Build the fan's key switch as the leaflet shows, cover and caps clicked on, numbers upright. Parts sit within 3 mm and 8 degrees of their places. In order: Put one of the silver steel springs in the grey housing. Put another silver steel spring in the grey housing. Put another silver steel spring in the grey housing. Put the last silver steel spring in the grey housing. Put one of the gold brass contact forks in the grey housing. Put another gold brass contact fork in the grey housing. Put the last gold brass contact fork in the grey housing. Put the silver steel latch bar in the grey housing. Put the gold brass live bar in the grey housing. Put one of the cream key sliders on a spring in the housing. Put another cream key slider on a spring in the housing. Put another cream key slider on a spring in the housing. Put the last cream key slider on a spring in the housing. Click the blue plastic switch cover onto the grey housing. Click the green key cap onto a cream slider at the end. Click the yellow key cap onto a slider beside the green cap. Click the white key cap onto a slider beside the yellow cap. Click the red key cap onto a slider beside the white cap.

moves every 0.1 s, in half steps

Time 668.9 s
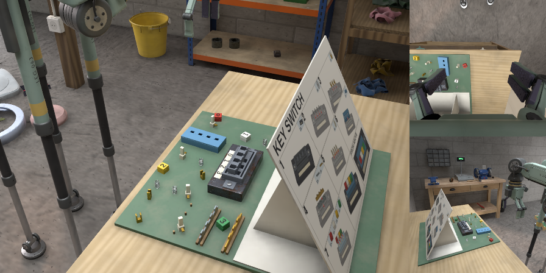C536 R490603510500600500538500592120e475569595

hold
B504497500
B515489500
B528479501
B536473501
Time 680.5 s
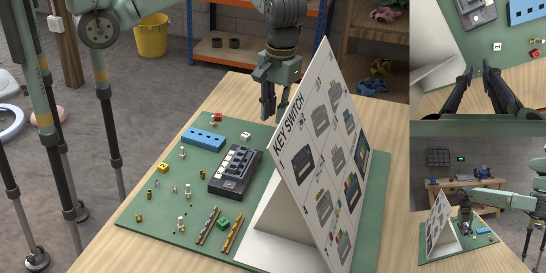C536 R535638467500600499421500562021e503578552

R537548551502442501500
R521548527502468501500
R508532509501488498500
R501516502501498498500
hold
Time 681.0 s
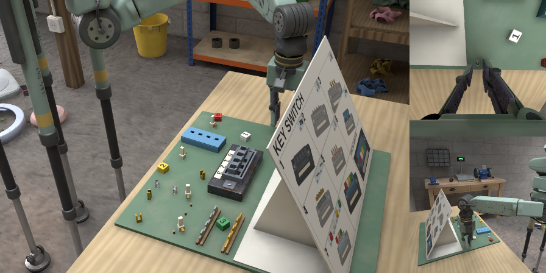C536 R540647474500600500407500538021e502580556

hold
hold
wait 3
R499508498
R499516498
R499520498
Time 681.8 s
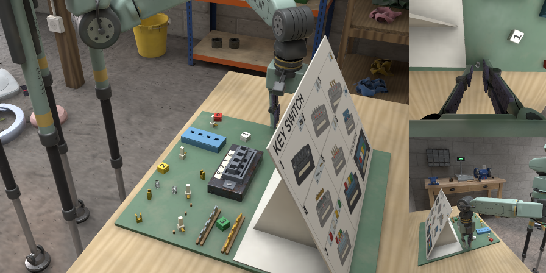C536 R540648474500600500407500538021e503581556

R500514500
hold
hold
R500500500500500500487
hold
hold
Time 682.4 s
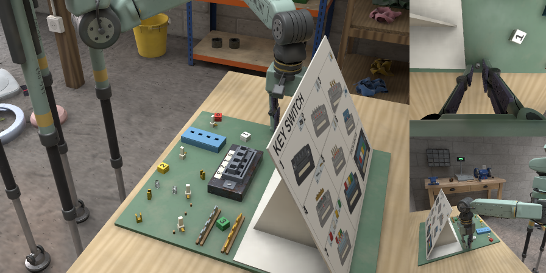C536 R540650474500600500407500538016e503582556

hold
hold
hold
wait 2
R500488500
R499474498
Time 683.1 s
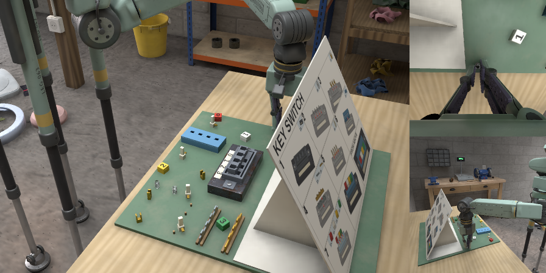C536 R540650474500600500407500538009e503582556

R488444484
R473424465
R450432432e509488457
R431454405e517500436
R419482389
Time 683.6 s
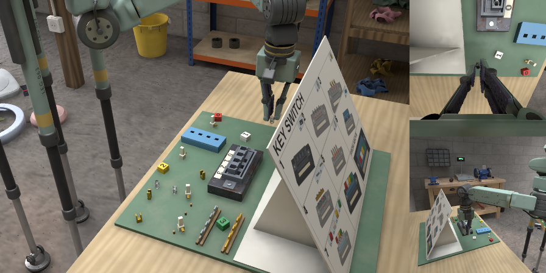C536 R531635461500600500407500538009e504577548

R418494387
R422500394
R435502413
R458506445
R478510470
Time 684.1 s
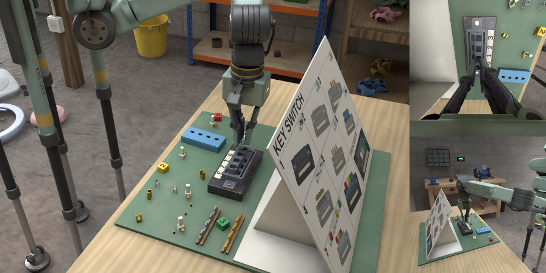C536 R513635438500600501408500538009e506575527

hold
hold
hold
R500502500
R500502500
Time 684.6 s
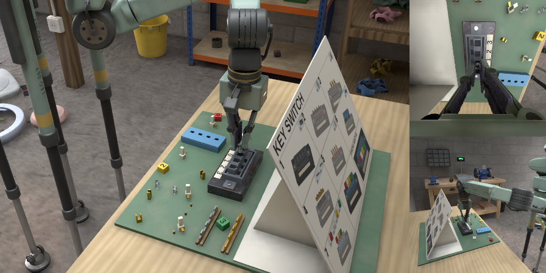C536 R512636436500600500407500538009e506576527

hold
hold
R501506498
R501512498
R502510501
R501506502
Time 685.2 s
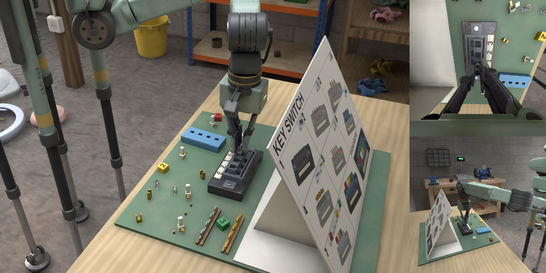C536 R513637436500600500407500538009e506577526

R501506502
R500512500
R501514498
R499514498
hold
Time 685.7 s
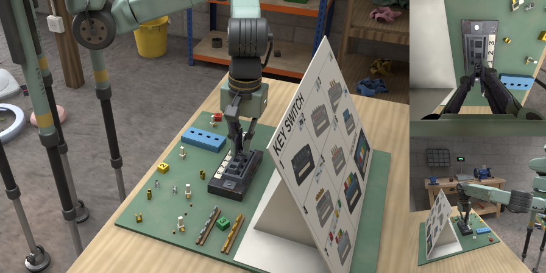C536 R513640436500600500407500538009e507578526

hold
hold
R500498500
R500496500500500500509
R500494500
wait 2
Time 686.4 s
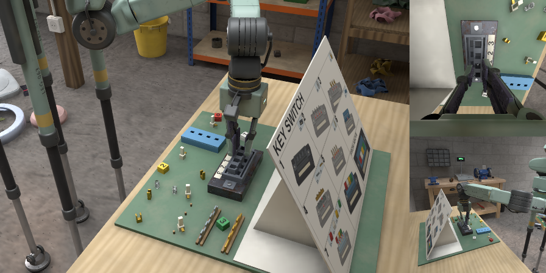C536 R513639436500600500407500538018e507578526

R500500500500498500500
R492490498500492500500
R481482492500482500500
R456482480500456500500e501504482
R430492468500428500503e501504469
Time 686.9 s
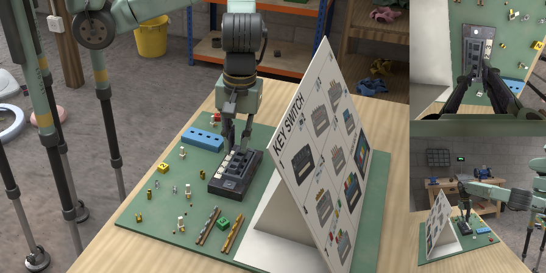C536 R508637435500600500403500523018e506577525

R410500458500406500503
R401500455500398500500
R397504454500394500500e495508440
R401512455499396502500e502530438
R421534463499416502500e501528448
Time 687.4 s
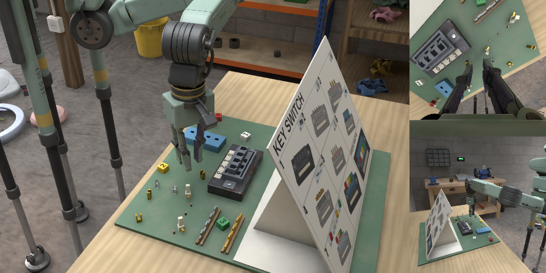C536 R484638424500600500419500442021e505577511

R443548474500438500500e496512459
R470546489500466500500e498512479
R491532495
R501516498
hold
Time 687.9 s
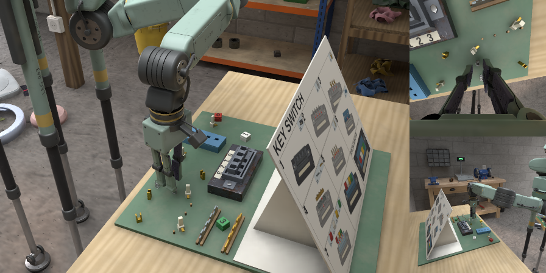C536 R476647420500600500440500420021e504579505

hold
hold
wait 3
R500508500
R502516501
R502518501
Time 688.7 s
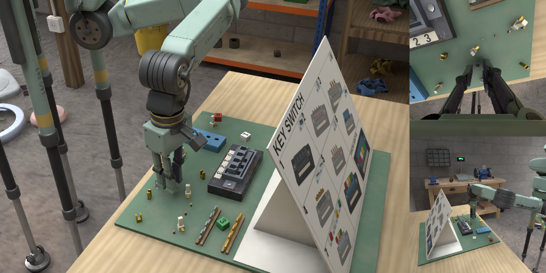C536 R477649420500600500439500421021e505580505

R500514500
R500508500
hold
hold
R500500500500500500487
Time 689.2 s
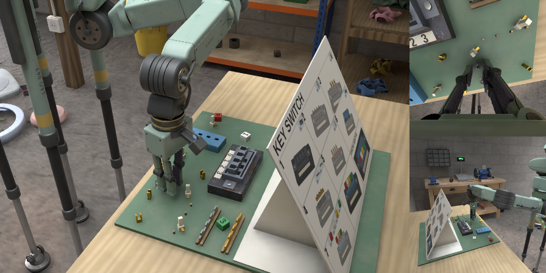C536 R477650420500600500439500421021e505581505

hold
hold
hold
hold
hold
R500492500
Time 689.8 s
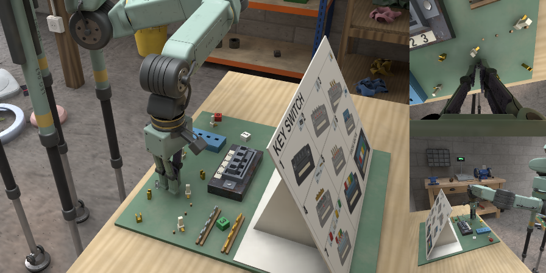C536 R477650420500600500439500421009e505581505

R502480501
R510456503
R522436509
R551434518
R580444527
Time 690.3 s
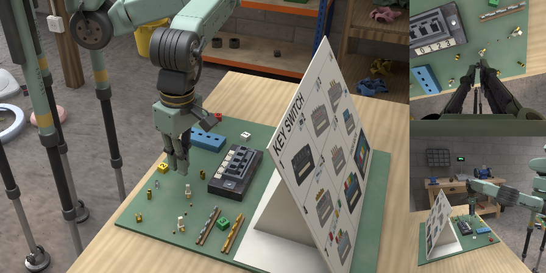C536 R481639422500600500439500421009e504576509

R605466534
R610486538
R600498535
R577502528
R545506516
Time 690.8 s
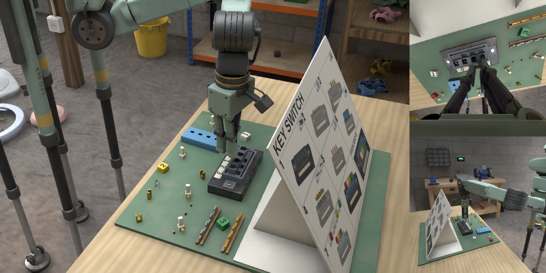C536 R507634431499600500439500421009e506577520

R521512506
R506510502
hold
hold
hold
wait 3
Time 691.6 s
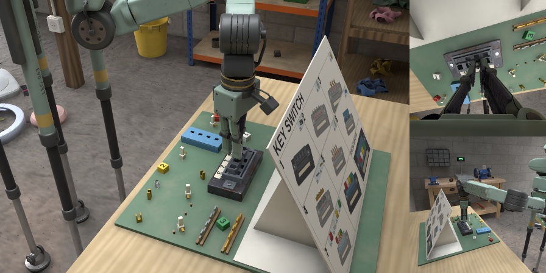C536 R509636431500600500439500421009e507578521

R501506498
R501512498
R500510500
R498506501
R498508501
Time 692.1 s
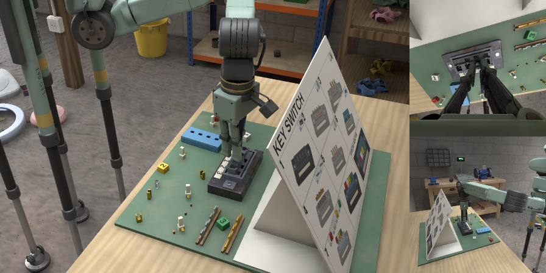C536 R509638431500600500439500421009e507579521

R500512500
R502514501
R502514501
R500510500
hold
hold
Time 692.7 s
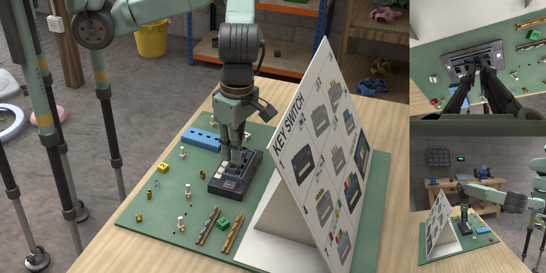C536 R509640431500600500439500421009e507580521

hold
hold
R500500500
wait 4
R503502497
R506502495
